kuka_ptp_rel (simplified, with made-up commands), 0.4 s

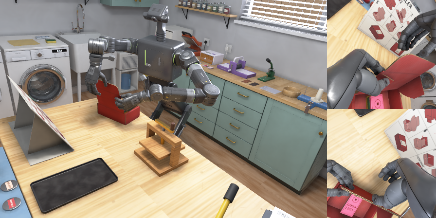R joints 107 -6 -86 32 90 -97 38, 586 20 1009, -53 -1 -85, 85 1 -53, 44, tips 15 17 124, 21 76 126, 4 76 125, -13 77 121, -28 78 110. L joints 64 53 -64 106 89 -30 76, 526 73 947, -10 -96 -27, -95 1 31, 1, tips 18 -33 123, 21 -49 125, 6 -50 125, -12 -50 120, -26 -50 109. Torso joints 233. Base. Camera 1421 884 1522, -77 -44 -46, -54 84 10

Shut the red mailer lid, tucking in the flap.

R: PTP_REL {A1 -0.18, A2 8.46, A3 2.00, A4 20.48, A5 1.03, A6 -1.89, A7 11.80}
R: GRIP(44.0)
L: PTP_REL {A1 0.04, A2 -0.13, A3 -0.03, A4 -0.14, A5 -0.02, A6 -0.05, A7 0.00}
L: GRIP(0.0)
